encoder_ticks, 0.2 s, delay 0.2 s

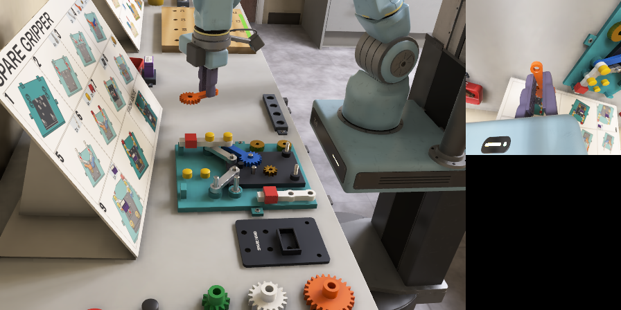R joints -16 24 12 102 -23 64 -17, 499 204 932, 0 0 -100, -51 86 0, 12. Torso joints 415. Camera 583 1030 1337, -14 -82 -55, -99 12 7
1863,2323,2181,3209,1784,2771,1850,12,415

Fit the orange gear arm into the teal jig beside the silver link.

1732,2336,2093,3146,1809,2825,2278,7,415
